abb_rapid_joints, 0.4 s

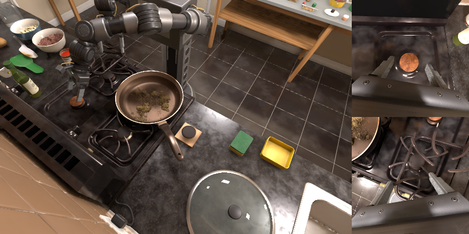R joints 128 17 -94 125 -68 7 -8, 456 -34 112, 39 25 -89, 53 -85 -1, 95. L joints 117 -8 -124 57 -50 16 -32, 737 -22 64, 53 -15 -84, -28 -96 -1, 83. Torso joints 598. Camera 963 651 743, -46 -26 -85, -53 84 3
T_ROB_R: MoveAbsJ [128.5,16.7,-93.8,125.0,-68.2,6.9,-7.7], vmax, fine, tool0;
T_ROB_R: g_MoveTo 94.8;
T_ROB_L: MoveAbsJ [116.8,-8.3,-124.2,56.8,-50.2,15.7,-31.7], vmax, fine, tool0;
T_ROB_L: g_MoveTo 83.0;
Set_torso [598.3];

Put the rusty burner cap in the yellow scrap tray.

T_ROB_R: MoveAbsJ [128.9,16.4,-93.8,125.2,-68.6,6.9,-7.5], vmax, fine, tool0;
T_ROB_R: g_MoveTo 80.0;
T_ROB_L: MoveAbsJ [113.3,-9.6,-125.5,53.8,-48.6,14.7,-32.6], vmax, fine, tool0;
T_ROB_L: g_MoveTo 75.0;
